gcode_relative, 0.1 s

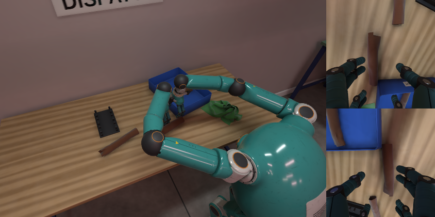R 541 168 134, 16 0 -99, -99 -3 -16, 70, tips 0 -44 145, 12 43 146, -12 43 147. L 536 270 135, 15 0 -99, 99 4 15, 69, tips 0 44 146, 12 -42 147, -12 -43 147. Base. Camera -80 675 977, 57 -39 -72, -56 -83 1

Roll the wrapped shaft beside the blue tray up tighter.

T1 G91 G1 X-2.4 Y2.3 Z-1.5 A-0.1 B0.4 C0.2 S70.5
T2 G91 G1 X-2.3 Y2.0 Z-1.5 A0.0 B0.2 C0.1 S69.5
